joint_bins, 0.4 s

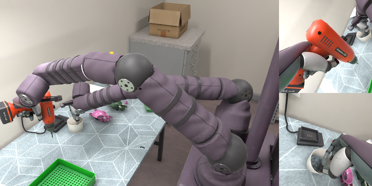R joints -36 89 -47 46 -4 40 67, 813 -36 742, 0 0 -100, 84 -54 0, 0, tips 17 35 121, 18 46 123, 7 36 71, -9 34 63, -22 33 56. L joints -1 40 -1 72 6 26 -50, 787 251 929, 22 7 -97, -81 56 -14, 0, tips 53 -51 126, 18 -24 103, 5 -26 73, -8 -23 67, -19 -21 73. Torso joints 450. Camera 85 770 1505, 35 -79 -50, -91 -42 2

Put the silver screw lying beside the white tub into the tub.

129 129 129 125 127 129 128 0 128 128 128 128 128 128 128 128 128 128 128 128 128 128 128 128 128 128 128 128 128 128 0 128 128 128 128 128 128 128 128 128 128 128 128 128 128 128 128
